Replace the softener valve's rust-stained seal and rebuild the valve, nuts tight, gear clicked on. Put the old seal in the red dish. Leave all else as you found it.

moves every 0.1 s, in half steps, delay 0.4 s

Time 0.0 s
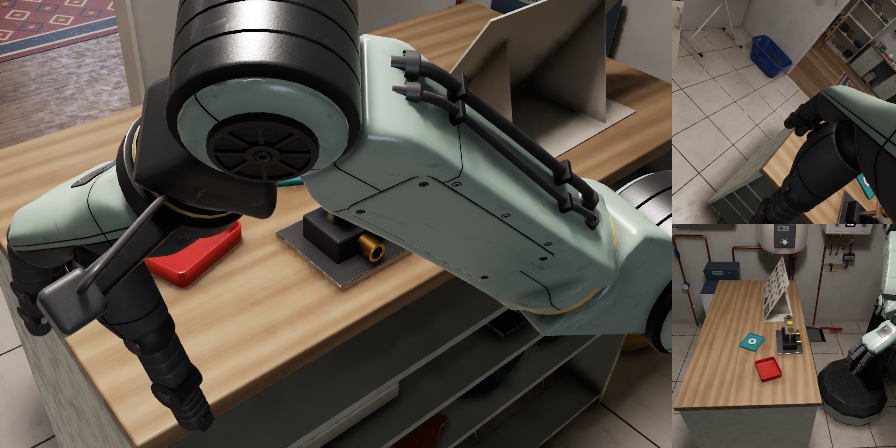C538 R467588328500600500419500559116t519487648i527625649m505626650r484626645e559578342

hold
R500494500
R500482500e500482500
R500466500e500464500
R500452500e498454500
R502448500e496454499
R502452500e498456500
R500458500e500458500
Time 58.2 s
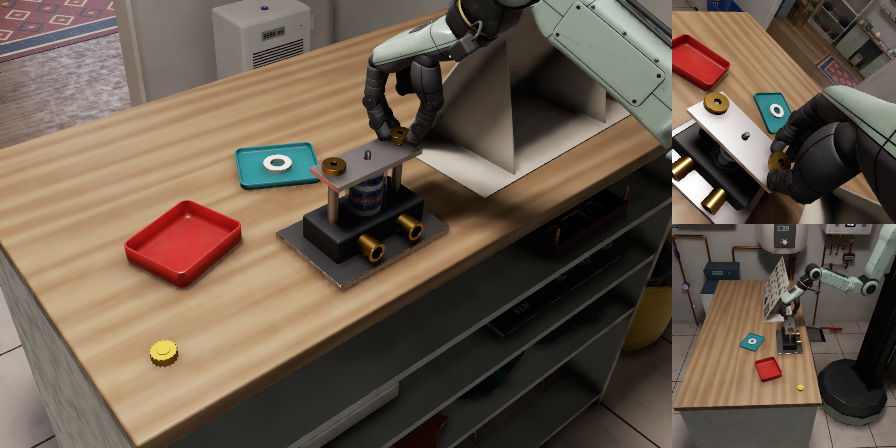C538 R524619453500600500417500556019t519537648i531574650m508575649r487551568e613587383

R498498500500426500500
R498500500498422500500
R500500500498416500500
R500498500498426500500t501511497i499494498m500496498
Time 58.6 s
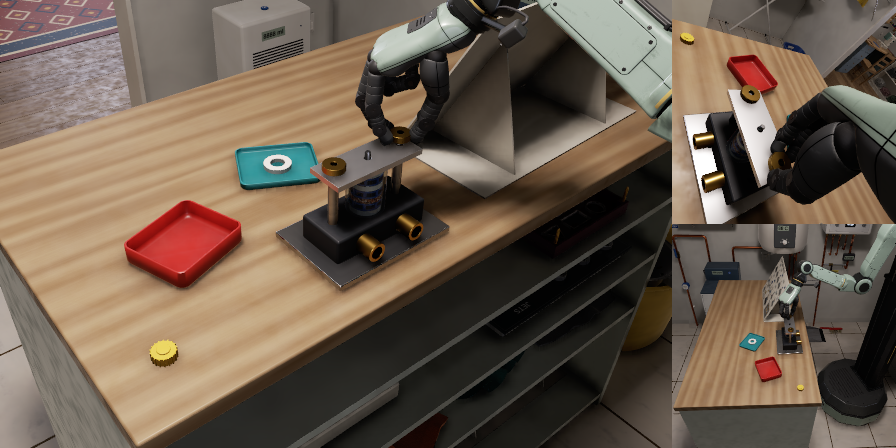C538 R525619453500600500400500509019t519537648i531574650m508575649r487552568e609585391

R498498500498448500500t500499500i500499500m500499500
R498498498500478498500i500501500m500501500
R500498498500510498500t499500500
R500500498500540498500t499500500i500501500m500502500
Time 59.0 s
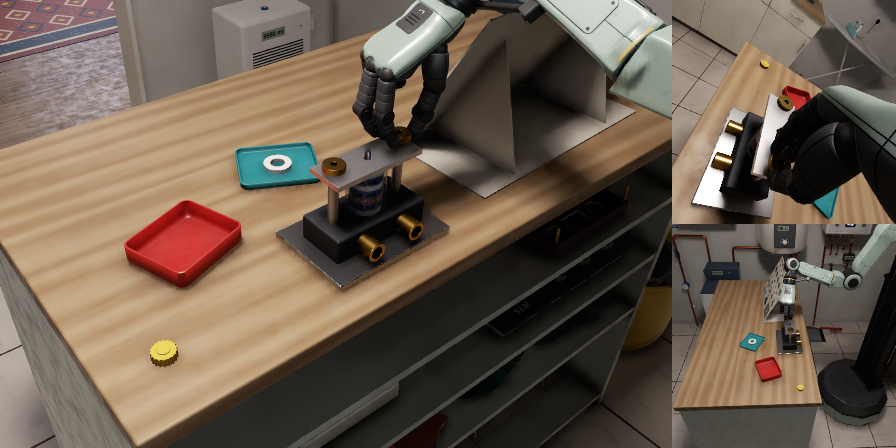C538 R525619453499600500413500451019t519536648i531574650m508575649r487552568e601580404

R500500500500566500500i500501500
R500500498500580500500t500496500i499505500m500505500r500500501
R500500498500580500500t501496499i499507499m500504500r500498505
R500502498502578500500i499505499r500497508
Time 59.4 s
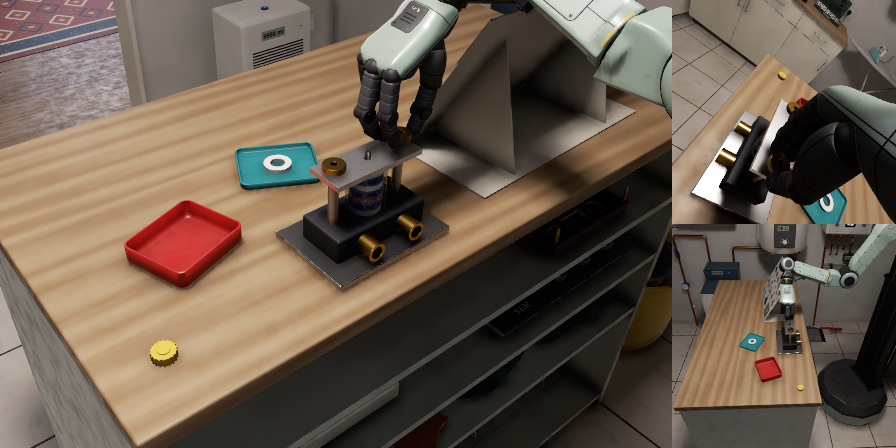C538 R524619453500600500417500444024t519533649i532576650m508576649r487552568e598577408

R500502500502574500500t501500500i500501500r500497508
R500500500502570500500r500499506
R500500500502568500500t500502500
R500502498502566500500t500501500r500500502
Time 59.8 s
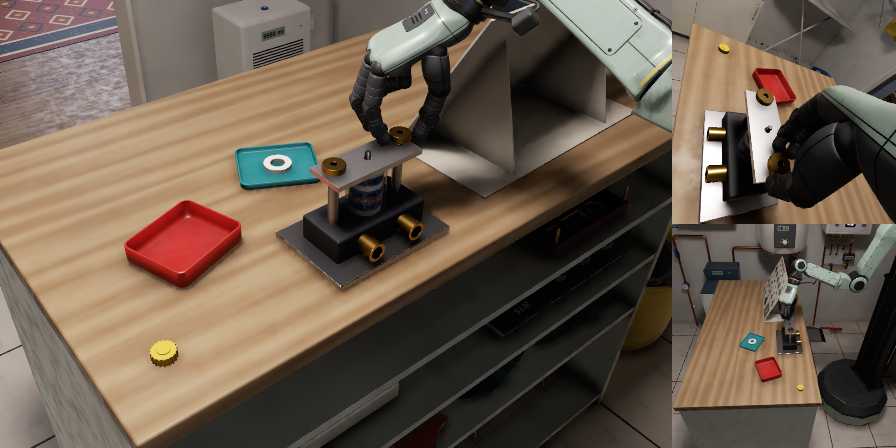C538 R524619453501600499400501499032t519530648i531581650m508581649r487550571e606583396

R500500498502564500500
R500500500502564498500
R500502500500564498500
R500502500500564500500
